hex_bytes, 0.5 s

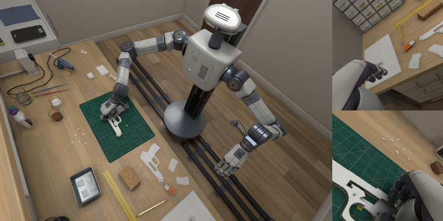R -250 935 511, 0 100 0, -81 0 -58, 13, tips 17 27 106, 17 66 108, 6 44 74, -10 40 66, -21 40 59. L 373 759 206, 0 100 0, 70 0 71, 96, tips 15 12 123, 21 -106 124, 4 -106 125, -13 -107 122, -28 -104 102. Base. Camera 948, 10 84 53, 99 -12 0

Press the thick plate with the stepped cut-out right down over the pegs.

8007FE84B800800800DD6800800800800800800800800800800800800800800800800800800800800800000800800800800800800800800800800800800800800800800800800
